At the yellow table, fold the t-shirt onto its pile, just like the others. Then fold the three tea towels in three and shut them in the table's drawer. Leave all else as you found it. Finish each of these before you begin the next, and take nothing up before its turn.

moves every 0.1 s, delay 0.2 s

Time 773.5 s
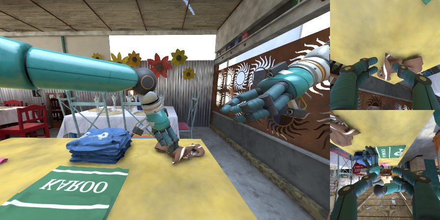C510 R540510314412546506494500400034t500474646i512525647m488525646e628464248 L501548345528592528434497575032t500525645i512476647m488476646e425488286 E500510

R504487498500500512500 L510508508502493496500
R503491499500500509500e502502497 L507507506501494497500
R503494499501500506500 L505505505501496498500
R501496499
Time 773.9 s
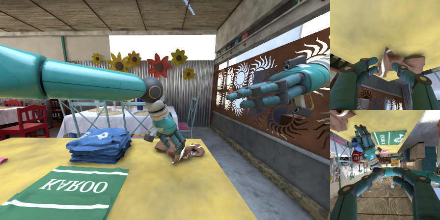C510 R542502313404527507493500400034t500474646i512525647m488525646e630466245 L507552350530589535424500566032t500525645i512476647m488476646e429491286 E500510

L501500501
hold
R500501500
hold
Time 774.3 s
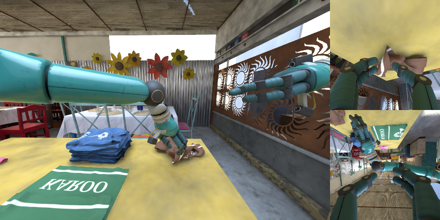C510 R543501313403524507493501400034t500474646i512525647m488525646e630466245 L508552351530588536424500564032t500525645i512476647m488476646e430492286 E500510

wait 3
R499500500
hold
R499500500
hold
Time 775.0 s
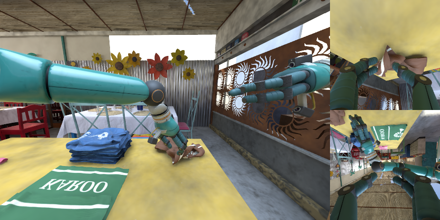C510 R542501313403524507493500400034t500474646i512525647m488525646e630466245 L508552350530588536424500565032t500525645i512476647m488476646e430492286 E500510

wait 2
L499500500499500498500t500499500i500501500
L497500501498500496500t500493498i500506499m500505499
L496501502497499495500t500497500i500503500m500503500
L495501503496499493500t500494499i500505499m500505499
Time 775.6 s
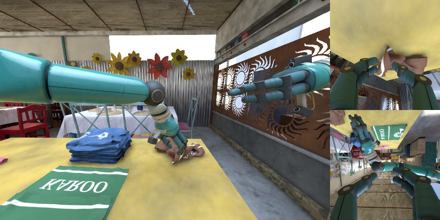C510 R542501313403524507493500400034t500474646i512525647m488525646e630466245 L507552351533588535424503565029t500523645i512477647m488477646e429492286 E500510

L495501504494500491500t500486496i500511497m500511497
L494502504494500489500t500498500i500502500m500501500
L495503503493500488500t500493498i500506499m500506499
L495503503493500488500t500507503i500496502m500496502
